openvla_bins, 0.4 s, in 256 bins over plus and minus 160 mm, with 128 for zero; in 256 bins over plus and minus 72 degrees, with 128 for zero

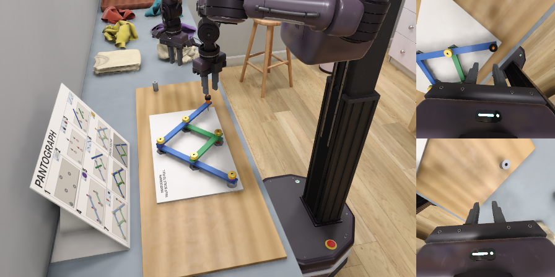R -129 -313 1394, 4 77 63, -83 -33 45, 29. L 8 -174 1191, 3 78 63, 74 -44 50, 32. Base. Camera 1541, -3 -77 -63

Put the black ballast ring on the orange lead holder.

128 128 128 128 128 128 66 139 149 99 128 128 128 74 128 128 128
